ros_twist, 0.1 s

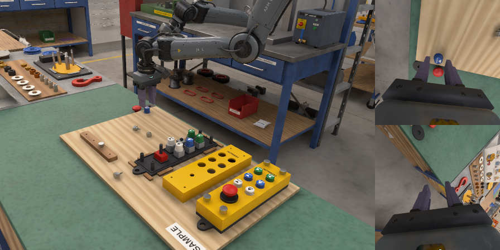R 489 -117 184, 52 15 -84, 77 35 53, 38. L 487 100 56, 0 0 -100, 62 78 0, 37. Base. Camera 239 1216 565, 7 -88 -47, -99 -10 5

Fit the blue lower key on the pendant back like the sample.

right_twist: {linear: {x: 0.000, y: 0.000, z: 0.000}, angular: {x: 0.00, y: 0.00, z: 0.00}}
right_gripper: {position: 0.038}
left_twist: {linear: {x: 0.003, y: 0.012, z: -0.071}, angular: {x: 0.00, y: 0.00, z: 0.00}}
left_gripper: {position: 0.037}
cmd_vel: {linear: {x: 0.000, y: 0.000}, angular: {z: 0.00}}
